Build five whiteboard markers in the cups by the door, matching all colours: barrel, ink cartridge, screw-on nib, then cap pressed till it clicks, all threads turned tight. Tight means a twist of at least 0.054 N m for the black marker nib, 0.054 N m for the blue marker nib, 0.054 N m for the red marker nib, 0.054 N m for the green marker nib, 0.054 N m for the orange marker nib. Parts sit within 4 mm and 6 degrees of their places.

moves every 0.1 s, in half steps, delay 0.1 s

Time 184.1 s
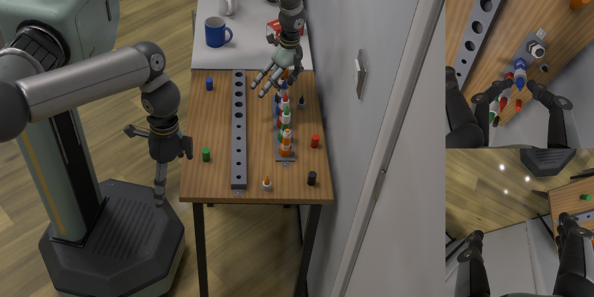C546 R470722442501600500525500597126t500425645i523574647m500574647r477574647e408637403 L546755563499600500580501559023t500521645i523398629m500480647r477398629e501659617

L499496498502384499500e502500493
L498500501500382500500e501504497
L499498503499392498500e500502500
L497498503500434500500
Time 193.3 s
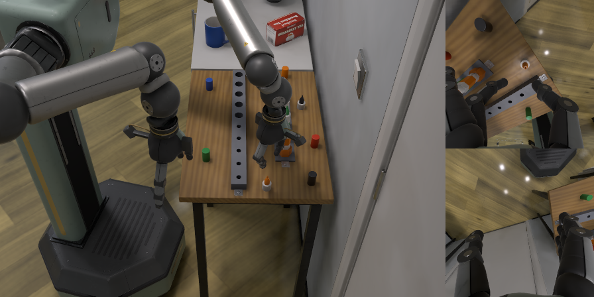C546 R470722441501600500525500597126t500425645i523574647m500574647r477574647e408637403 L530762487500600501431501428041t500530645i523398629m500471646r477398629e491664547

L498534494
L497518499498502501500
L499506503
hold
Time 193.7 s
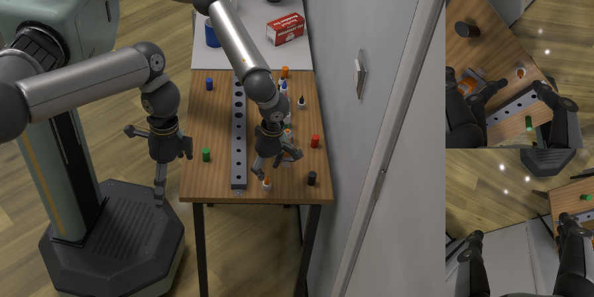C546 R470722442501600500525500597126t500425645i523574647m500574647r477574647e408637403 L530768486500600500429500429041t500530645i523398629m500471646r477398629e490668545

hold
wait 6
L497498505
hold
hold
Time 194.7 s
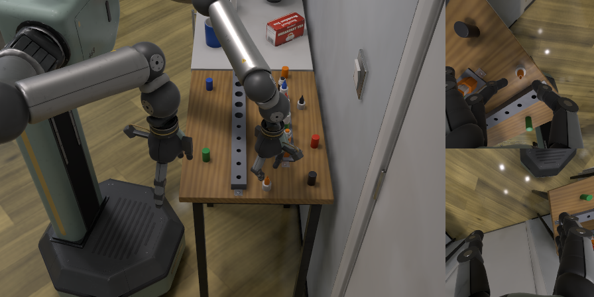C546 R470722441501600500525500597126t500425645i523574647m500574647r477574647e408637403 L530768486500600500429500429041t500530645i523398629m500471646r477398629e490668545

hold
L497514503t500497500m500503500
L497530503t500493500m500506500
L497536503t500490500m500510500
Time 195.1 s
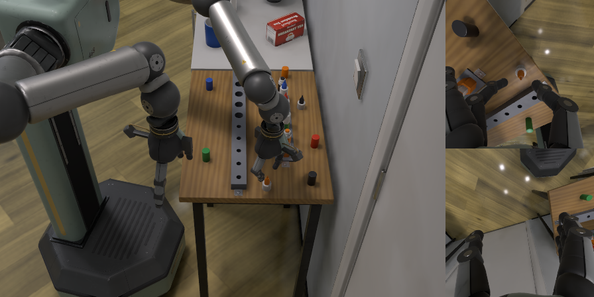C546 R470722441501600500525500597126t500425645i523574647m500574647r477574647e408637403 L530770486500600500429500429040t500530645i523398629m500472646r477398629e490669545

L497536503t500488500m500511500
L497528503t500488500m500512500
L496518501t500496499i500501501m500505499r500501501
Lt500499500i500499500m500501500r500499500
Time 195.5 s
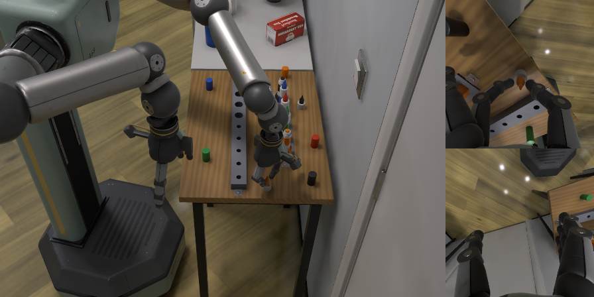C546 R470722441500600500525500597126t500425645i523574647m500574647r477574647e408637403 L530777486500600500429500429014t500517645i523398629m500485647r477398629e489675543

L497500503t500499500m500501500
Lt500495499i500501501m500507498r500501501
Lt500491497i500506505m500514495r500504504
Lt500488495m500518492r500507506
Li500506505m500516493r500508506
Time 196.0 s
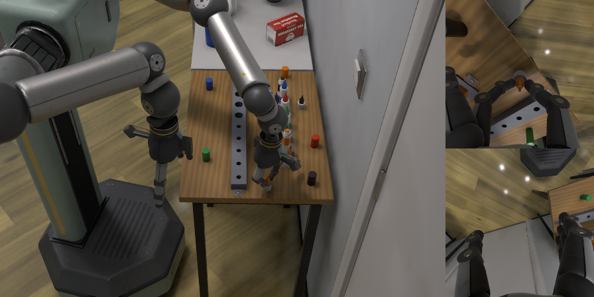C546 R470722441501600500525500597126t500425645i523574647m500574647r477574647e408637403 L530778486500600500429500429011t500516645i523400631m500487646r477399631e489675543

L497496505i500506505m500516493r500507505
L497478505i500506505r500506505
L500454506i500507505r500507504
L504430511i500507504r500507504
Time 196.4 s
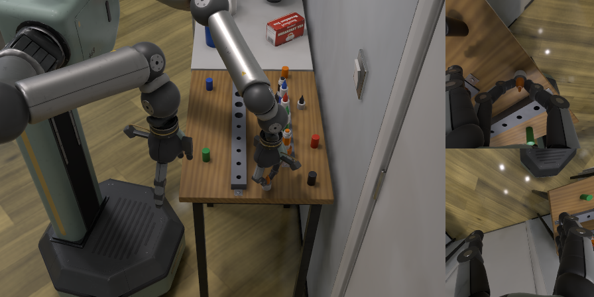C546 R470722441500600500525500597126t500425645i523574647m500574647r477574647e408637403 L530775486500600500429500429010t500515644i523406637m500487646r477407637e490672544

L504418520500494500500r500507504
L506428525500462500500i500505503r500507504
L509446529500426500500i500507504r500507504
L509462529500404500500
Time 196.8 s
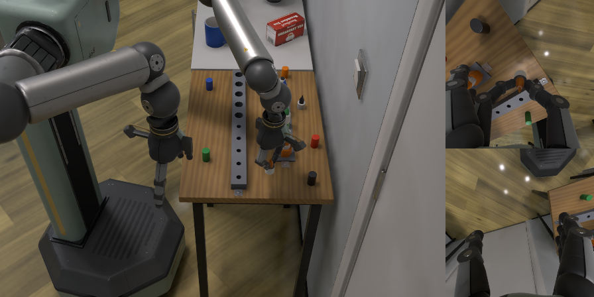C546 R470722441501600500525500597126t500425645i523574647m500574647r477574647e408637403 L532760490501600500444500417010t500515644i523413641m500487646r477416642e494663551

L511470528500394500500e507496515
L510476530502392499500e507494515
L511476532502392499500i500503501r500502501e506484517
L513480534500392500500e506482519
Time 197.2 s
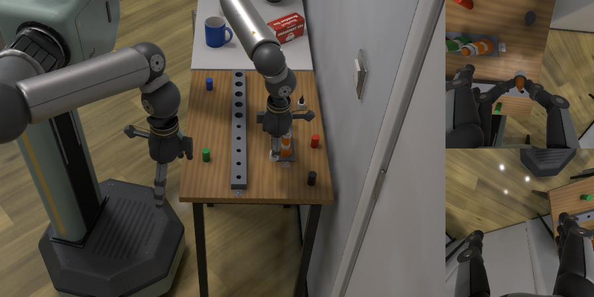C546 R470722441500600500525500597126t500425645i523574647m500574647r477574647e408637403 L534754495501600501509501400010t500515644i523419644m500487646r477420644e495661555

L514484536500392500500e507490521
L514484536500390500500e508492525
L514488536500392500500e507494523
L514490537500392500500e507492523
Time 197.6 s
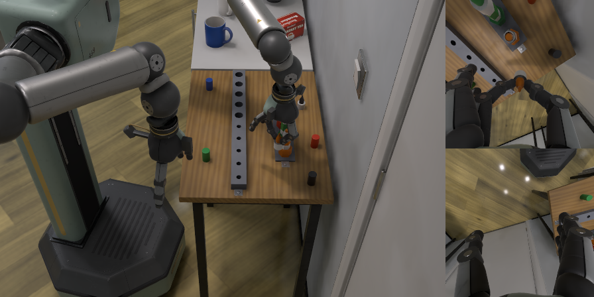C546 R470722441500600500525500597126t500425645i523574647m500574647r477574647e408637403 L538751502500600501579500438010t500515644i523421645m500487646r477421645e498658561

L515492539500392500500e507494523
L514494537500390500500e507500523
L514496537500390500500e507502523
L514496537500392500500e507502523
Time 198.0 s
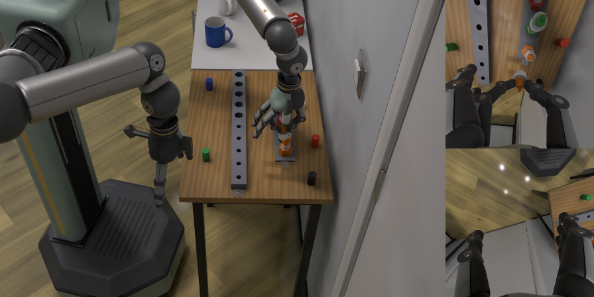C546 R470722441500600500525500597126t500425645i523574647m500574647r477574647e408637403 L542749510499600500597501525010t500515644i523421645m500487646r477421645e500656569

L514496537502394499500e505500522
L511498532500412500500e506504517
L507498523500434500500e504506511
L505498515500458500500e501502504
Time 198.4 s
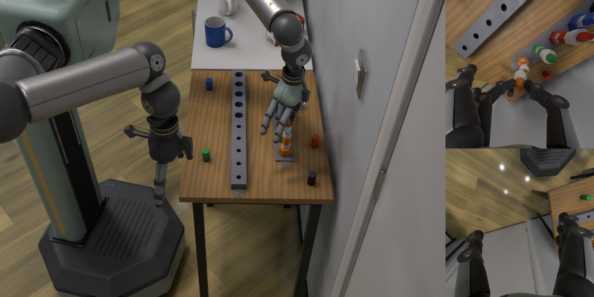C546 R470722441500600500525500597126t500425645i523574647m500574647r477574647e408637403 L545749517499600500556501583010t500515644i523421645m500487646r477421645e501656574

L501498510500478500500e499498498
L500498506500490500500
hold
hold
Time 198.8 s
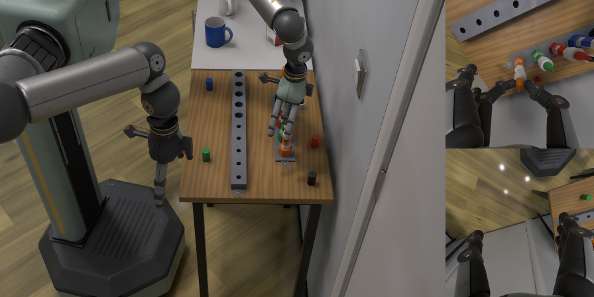C546 R470722441501600500525500597126t500425645i523574647m500574647r477574647e408637403 L546749518499600500543501590010t500515644i523421645m500487646r477421645e501655575

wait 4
L496500501
L494506502
L494510502498500501500
L496510501
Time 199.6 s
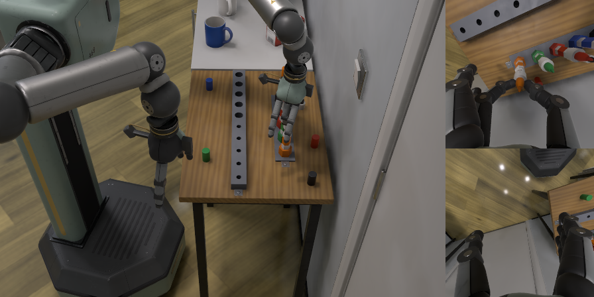C546 R470722441501600500525500597126t500425645i523574647m500574647r477574647e408637403 L546750518499600500543501590010t500515644i523421645m500487646r477421645e502656575

L499508503
L499510503
L499510503
L497510503
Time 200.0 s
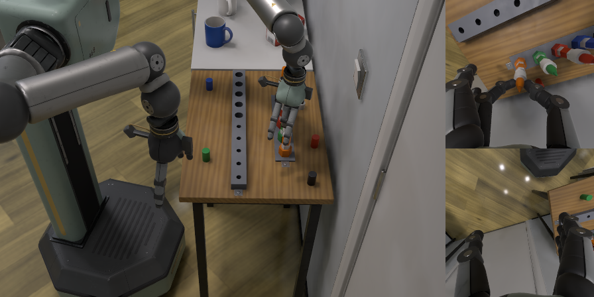C546 R470722441500600500525500597126t500425645i523574647m500574647r477574647e408637403 L545752518499600499543501590010t500515644i523421645m500487646r477421645e502658575

L497508503
L499504503
L499498503
hold
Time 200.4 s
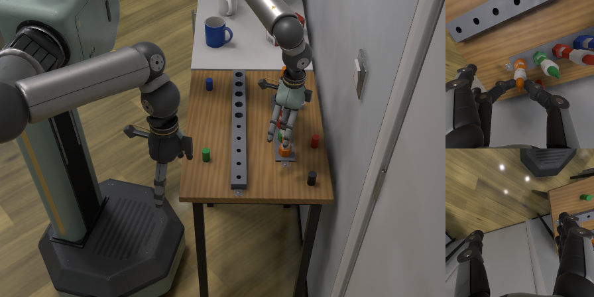C546 R470722441501600500525500597126t500425645i523574647m500574647r477574647e408637403 L545754518499600499543501590010t500515644i523421645m500487646r477421645e502658575

hold
hold
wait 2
L499498503500546500500
L499500503500592500500
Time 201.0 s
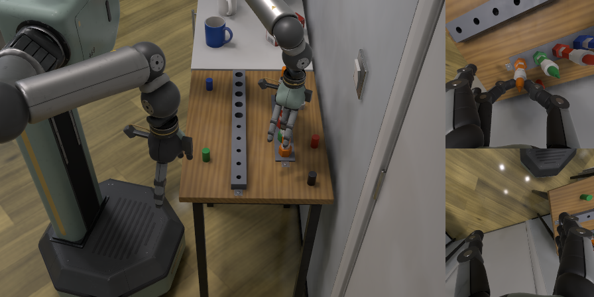C546 R470722441500600500525500597126t500425645i523574647m500574647r477574647e408637403 L545754518499600499546501589010t500515644i523421645m500487646r477421645e502658575

L497500503500610500500
L497498503498610501500
L499500503498612501500e494488487
L499500503500612500500e496498489
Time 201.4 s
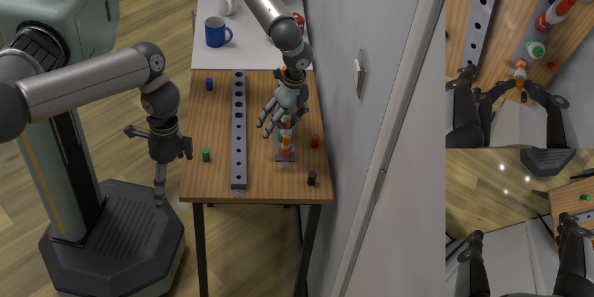C546 R470722441501600500525500597126t500425645i523574647m500574647r477574647e408637403 L545754518498600500599502517010t500515644i523421645m500487646r477421645e500653572

L498498501500612500500e498506488
L498498501500610500500e500510494
L497500503498612501500e501506496
L497498503498612501500e498498494
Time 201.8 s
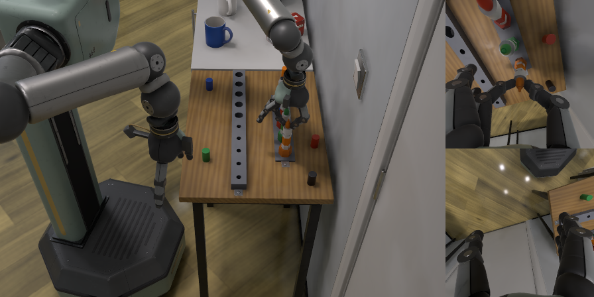C546 R470722441500600500525500597126t500425645i523574647m500574647r477574647e408637403 L545754518499600501578502437010t500515644i523421645m500487646r477421645e500654572

L499498503500610500500e497500490
L498500501500612500500e498504494
L498498501498612501500e502508499
L497498503498610501500e503506501
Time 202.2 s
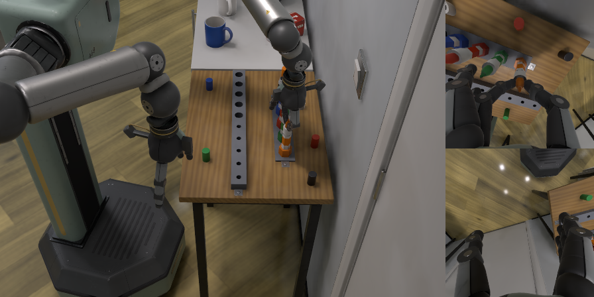C546 R470722441501600500525500597126t500425645i523574647m500574647r477574647e408637403 L545754518500600502516502401010t500515644i523421645m500487646r477421645e500653571

L499500504500612500500e499500498
L499498503500610500500e497494497
L496498501498610501500
L496500501498604501500
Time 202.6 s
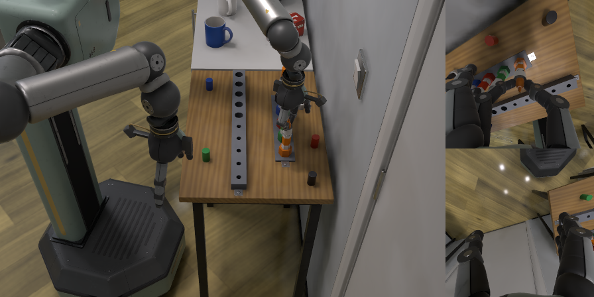C546 R470722441500600500525500597126t500425645i523574647m500574647r477574647e408637403 L545754518501600501430501429010t500515644i523421645m500487646r477421645e500651572

L499498503500564500500
L499498503500522500500
hold
L499498503498500501500
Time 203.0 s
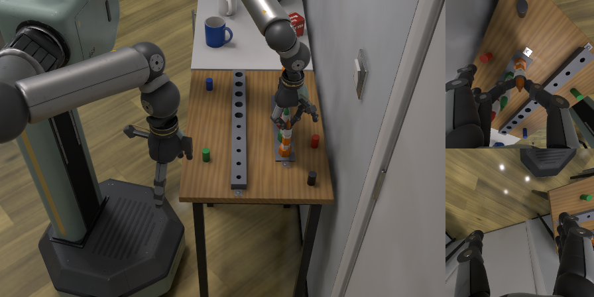C546 R470722441500600500525500597126t500425645i523574647m500574647r477574647e408637403 L545754518501600501412501452010t500515644i523421645m500487646r477421645e499649571

hold
L497498503500500500500t500492497i500501500m500512495
L497498503500502500500t500497499m500504498
L499498503500504500500t500501500i500499500m500499500
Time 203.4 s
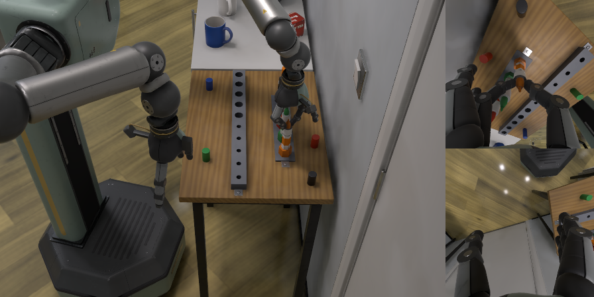C546 R470722441500600500525500597126t500425645i523574647m500574647r477574647e408637403 L545754518501600501412501453011t500515644i523422645m500486646r477421645e499649571

L499500503500504500500i500499500
L499500503500504500500t500501500
L497498503500504500500t500501500m500499500
L499498503500496500500t500503500m500497500
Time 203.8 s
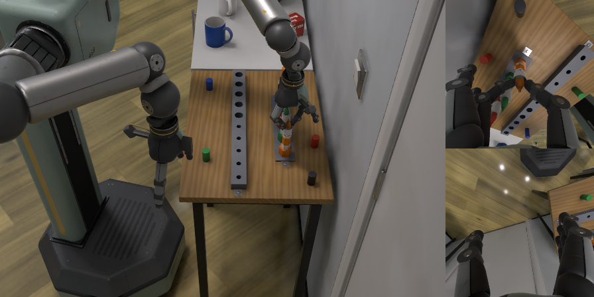C546 R470722441501600500525500597126t500425645i523574647m500574647r477574647e408637403 L545754518501600501411501455014t500517644i523421645m500485646r477421645e499649571

L499498503500454500500t500504500
L498498501499408498500t500503500i500499499r500498499
L499498503499386498500i500488493m500498500r500488493
L499500504500384500500t500501500i500484491r500483490
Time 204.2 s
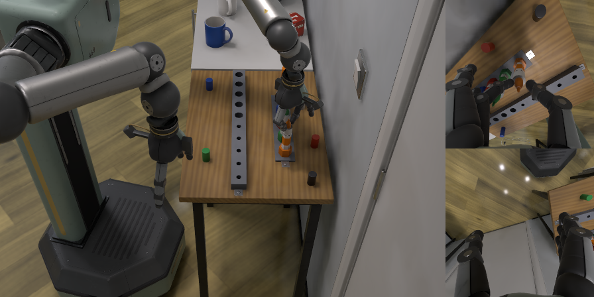C546 R470722441501600500525500597126t500425645i523574647m500574647r477574647e408637403 L546754518501600501449501414020t500520644i523419644m500482646r477419644e500653572

L497500505500384500500t500501500i500483490m500498500r500482488
L499498503500384500500i500487490r500487491
L499498503500382500500i500492493r500491493
L499498503500384500500e503522495
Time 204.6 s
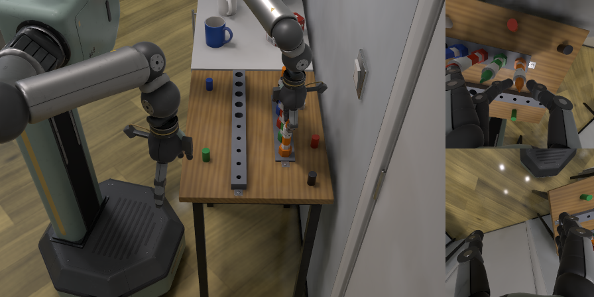C546 R470722441500600500525500597126t500425645i523574647m500574647r477574647e408637403 L546754518500600501523501403023t500521644i523402633m500480646r477401633e502658574

L499498503499384498500e501510497
L496498501499384498500r500499499e501508497
L497498503500384500500r500499499e500506494
L499500504500384500500i500496497e499500496
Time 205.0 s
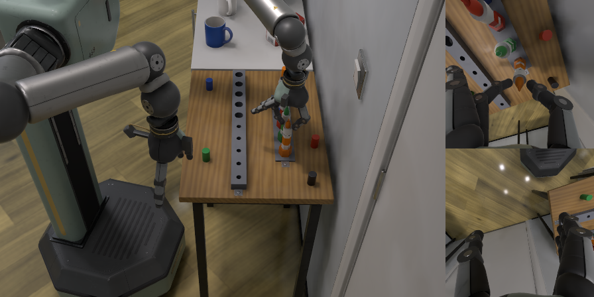C546 R470722441501600500525500597126t500425645i523574647m500574647r477574647e408637403 L546754518499600500594501465023t500521644i523403634m500480646r477399630e502661575

L499498503500386500500
L499498503500390500500r500498498e500504500
L497498505502388499500i500496496
L497498505502390499500i500496497e499502498
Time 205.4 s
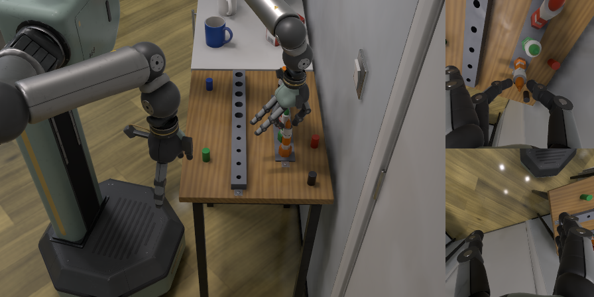C546 R470722441500600500525500597126t500425645i523574647m500574647r477574647e408637403 L546754518499600500588501548023t500521644i523400632m500480646r477399631e503662575

L497500503499390498500e499496498
L499498503499390498500e499498498
L499498503500388500500e499506492
L499498503500390500500e499504490
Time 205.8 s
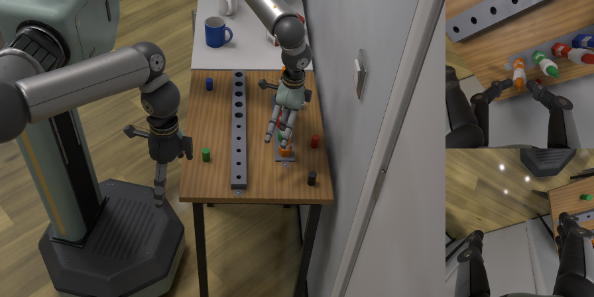C546 R470722441501600500525500597126t500425645i523574647m500574647r477574647e408637403 L546754519500600500523500597023t500521644i523398629m500480646r477399631e503661576

L499498503500390500500e498498494
L497498503500384500500e499500496
L497498503500382500500e499504492
L499498503502382499500e499506490
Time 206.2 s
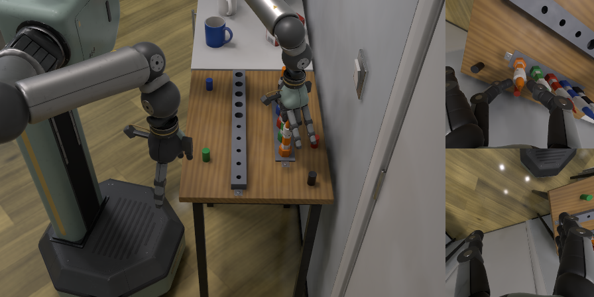C546 R470722441501600500525500597126t500425645i523574647m500574647r477574647e408637403 L546754519500600500442500581023t500521644i523397629m500480646r477399631e503661575

L499498503501386497500e499504490
L499498503499384498500e499502498
L499498503500414500500
L497498503500460500500
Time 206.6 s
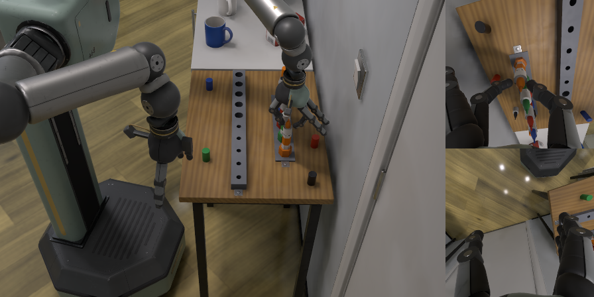C546 R470722441500600500525500597126t500425645i523574647m500574647r477574647e408637403 L546754519500600501401500517023t500521644i523397629m500480646r477399631e503661575

hold
hold
Lm500499500r500498498
Lt500497500m500503500
L496500501500504500500t500496500m500504500
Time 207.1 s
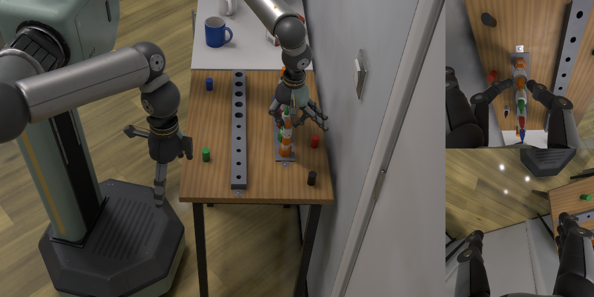C546 R470722441501600500525500597126t500425645i523574647m500574647r477574647e408637403 L546754519500600501401500513023t500521644i523397629m500480646r477399631e503662575

Lr500498498
L497498503500512500500t500496500m500504500
L497498503498550501500t500496500m500504500
L497498503498592501500t500496500m500504500
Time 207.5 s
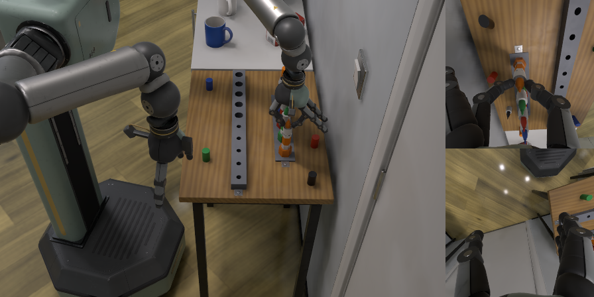C546 R470722441500600500525500597126t500425645i523574647m500574647r477574647e408637403 L545754518500600500405500530014t500517645i523397629m500485646r477400631e503661575

L499498503500610500500t500499500m500502500e492470488
L499498503500614500500t500495498i500504503m500509496r500500499
L499498503500616500500t500491496i500506505m500515493r500503502
L497498503500614500500t500490495i500506505m500517492r500506505
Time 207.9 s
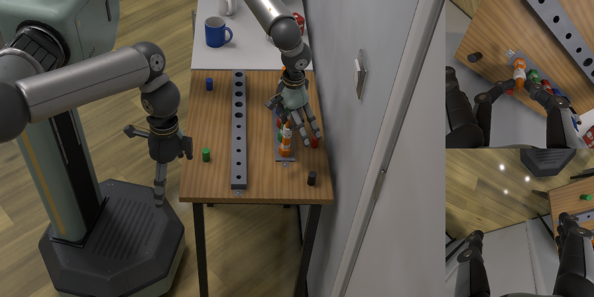C546 R470722441500600500525500597126t500425645i523574647m500574647r477574647e408637403 L546754518500600500459500591012t500515645i523400631m500486646r477403634e501655574

L497498505500614500500t500489496i500506505m500517493r500506504
L497498505500614500500i500506505r500504503
L497498503501616502500i500507505r500503502e494494489
L499498503501614502500i500507504r500505503
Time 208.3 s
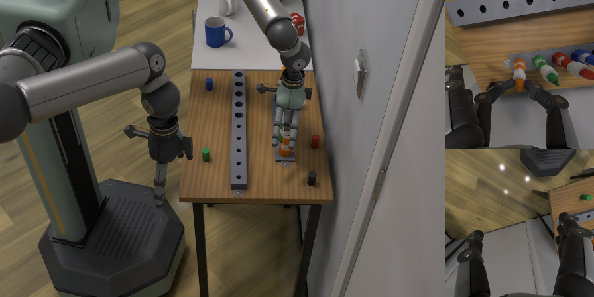C546 R470722441500600500525500597126t500425645i523574647m500574647r477574647e408637403 L545754518500600500543500590011t500515644i523407637m500485646r477409638e500650572

L499500503500614500500i500507504m500518492r500504503e498500492
L499498503500614500500i500507504r500504502e499502498
L499498504500616500500i500507504r500503502e501506497
L499498503500614500500i500507504r500501500e501506496
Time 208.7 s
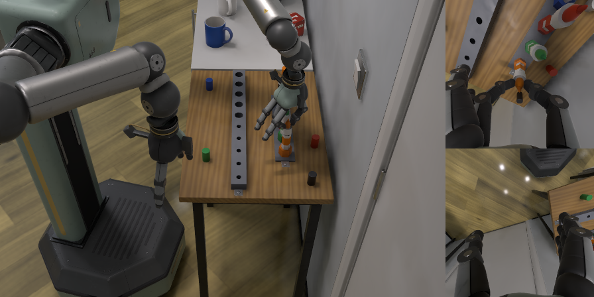C546 R470722441501600500525500597126t500425645i523574647m500574647r477574647e408637403 L546754519500600500597500526011t500515644i523415642m500485646r477414642e499650572

L499498503500614500500i500506503r500502501e500506494
L498498501500616500500e500506494
L498498501498614501500i500503501r500504502e501506496
L499498503498614501500e501506496
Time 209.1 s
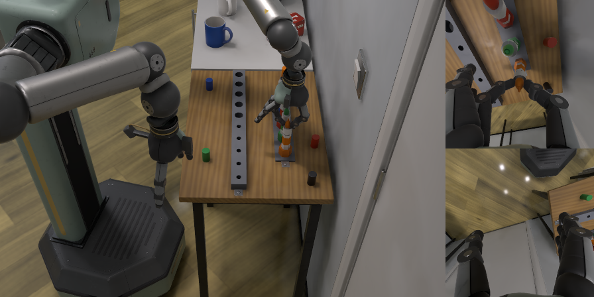C546 R470722441501600500525500597126t500425645i523574647m500574647r477574647e408637403 L545754518499600500582500443011t500515644i523421645m500485646r477416642e500650572

L499498503500614500500e498502494
L499498503500616500500r500503501e498502492
L497498503498614501500e499500496
L497498503498614501500e501506497
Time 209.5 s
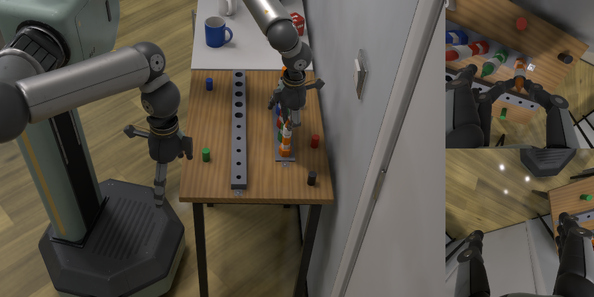C546 R470722441500600500525500597126t500425645i523574647m500574647r477574647e408637403 L545754518499600500511500401011t500515644i523422645m500485646r477420644e499650571

L499498503500616500500r500503501e500506494
L499500503500616500500e501508496
L498498501498616501500
L499498503498606501500
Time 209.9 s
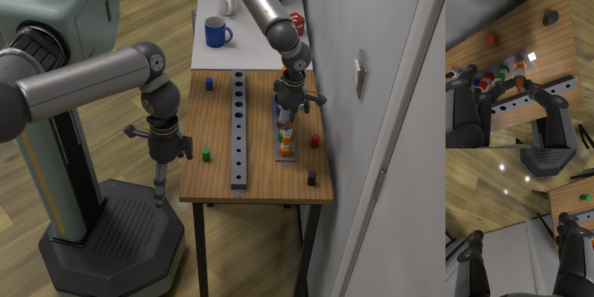C546 R470722441500600500525500597126t500425645i523574647m500574647r477574647e408637403 L546754518500600500432500427011t500515644i523422645m500485646r477422645e499650571

L497498503500568500500
hold
hold
L499498503498500501500
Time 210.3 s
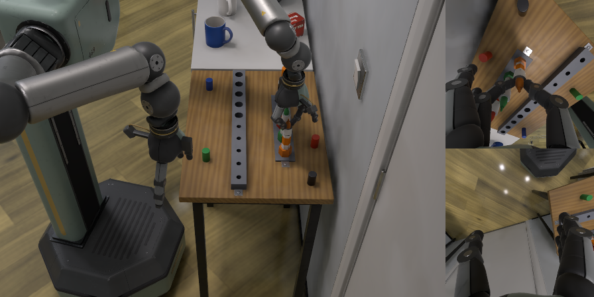C546 R470722441501600500525500597126t500425645i523574647m500574647r477574647e408637403 L545754518500600501413501451011t500515644i523422645m500485646r477422645e498647570

hold
Lt500493497m500514494
L497498503500502500500t500498499m500505498
Lt500501500m500499500
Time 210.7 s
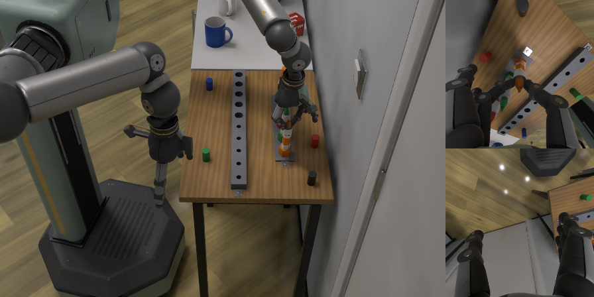C546 R470722441500600500525500597126t500425645i523574647m500574647r477574647e408637403 L545754518500600500413500451012t500515644i523422645m500485646r477422645e498647570

L499498503500504500500
L499498503500504500500t500501500m500499500
L499498503500504500500t500501500m500499500
L499498503500496500500t500503500m500497500
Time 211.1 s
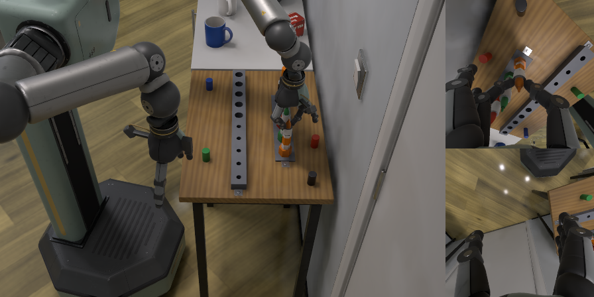C546 R470722441501600500525500597126t500425645i523574647m500574647r477574647e408637403 L545754518500600501411500454015t500516645i523422645m500484647r477422645e498647570

L499498503500454500500t500504500m500496500
L499498503500410500500t500504500i500495498m500497500r500495498e515540514
L499498503499390498500i500487493r500486492
L497500503500386500500t500502500i500486492r500483491
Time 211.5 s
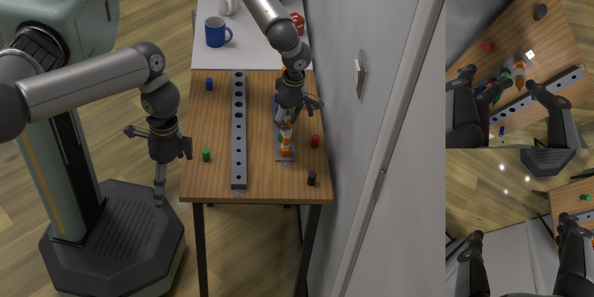C546 R470722441500600500525500597126t500425645i523574647m500574647r477574647e408637403 L546754518500600500449500414022t500520645i523418643m500480647r477418643e500653573

L496498501500384500500i500486492r500484490
L499498503500384500500t500501500i500488491r500487491
L499500503500384500500i500490492r500494495
L499500503500386500500i500493494
